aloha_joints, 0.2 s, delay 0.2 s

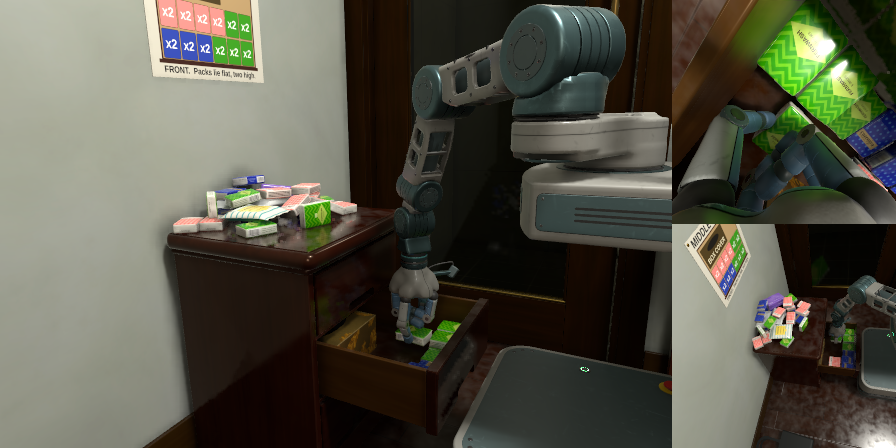R joints -66 104 90 74 0 15 -127, 426 -80 301, 1 0 -100, 1 100 0, 37, tips 0 -28 158, -23 0 97, 0 28 158, 15 0 129. Torso joints 351. Base. Camera 45 853 793, 52 -83 -23, -85 -52 -4
[-1.150, 1.812, 1.565, 1.299, -0.002, 0.270, -2.219, 0.23, 0.000, -0.028, 0.158, -0.023, 0.000, 0.097, 0.000, 0.028, 0.158, 0.015, 0.000, 0.129, 0.351, 0.000, 0.000, 0.000]

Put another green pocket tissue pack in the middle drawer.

[-1.117, 1.789, 1.635, 1.256, -0.003, 0.236, -2.228, 0.21, 0.000, -0.027, 0.158, -0.024, 0.000, 0.098, 0.000, 0.026, 0.157, 0.017, 0.000, 0.127, 0.351, 0.000, 0.000, 0.000]
